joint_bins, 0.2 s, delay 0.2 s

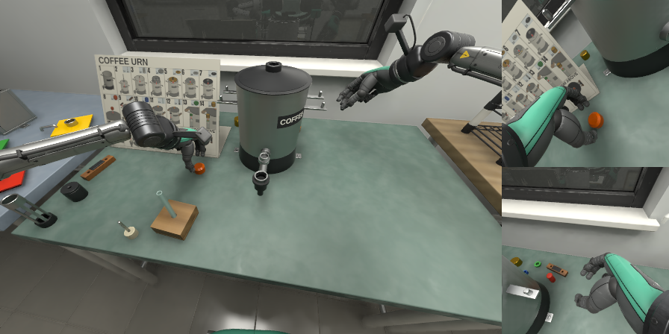R joints 113 50 -95 68 -78 50 -138, 731 -256 909, 4 57 -82, 96 -24 -12, 38, tips 15 21 124, 24 73 125, 7 74 125, -10 40 66, -22 39 59. L joints 94 58 -85 112 51 -64 54, 589 184 795, 3 2 -100, -99 12 -2, 51, tips 14 -14 125, 24 -79 126, 6 -80 126, -10 -40 66, -21 -39 60. Torso joints 135. Base. Head 2 30. Camera 209 3 1168, 69 3 -72, 3 -100 -1

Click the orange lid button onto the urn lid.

128 128 128 128 128 128 128 100 128 128 128 128 128 128 128 128 128 128 128 128 128 128 128 121 127 126 125 122 135 131 115 129 126 128 128 129 128 128 131 128 128 128 128 128 128 128 128 128 128 128 128 128
